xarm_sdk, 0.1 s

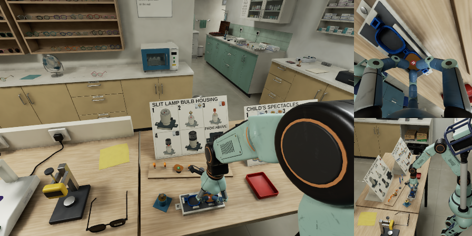R 430 114 33, 0 0 -100, 55 -84 0, 16, tips 0 -17 132, 13 8 132, -13 8 132. Base. Camera 60 217 659, 83 6 -56, 8 -100 0
arm.set_servo_cartesian([430.0, 114.0, 32.9, -179.8, -0.2, 33.0])
arm.set_gripper_position(95)
arm.move_thumb(0.0, -17.3, 131.9)
arm.move_index(13.2, 7.8, 131.9)
arm.move_middle(-13.2, 7.7, 132.0)
base.move(0.0, 0.0, 0.0)

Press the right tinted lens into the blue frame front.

arm.set_servo_cartesian([430.0, 114.1, 31.9, -179.8, -0.2, 33.0])
arm.set_gripper_position(24)
arm.move_thumb(0.0, -13.3, 130.7)
arm.move_index(9.4, 5.3, 128.9)
arm.move_middle(-9.7, 5.4, 129.0)
